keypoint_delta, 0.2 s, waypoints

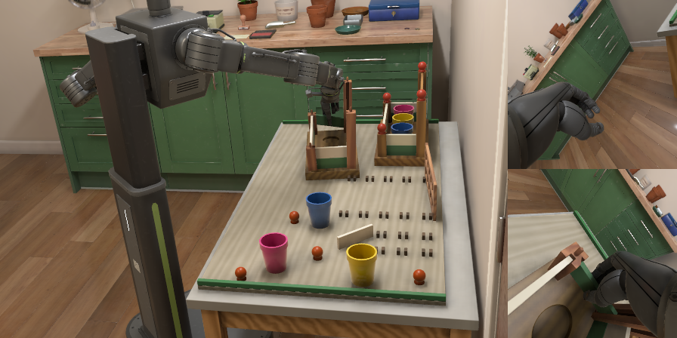R 181 825 2090, 5 99 -11, -5 12 99, 5, tips 9 28 105, 17 46 104, 4 46 105, -8 34 55, -18 33 50. L -405 732 2312, -2 100 2, -53 0 -85, 16, tips 12 -25 105, 20 -53 106, 5 -54 105, -8 -34 56, -18 -33 50. Base. Camera 910, -4 43 90, 99 10 0

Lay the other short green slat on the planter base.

R500512500501501505501500495t500507498i500494498m500500500r500500500l500500500 L501500499497500498501499505t500500500i500500500m499500500r500500500l500500500 B500500500
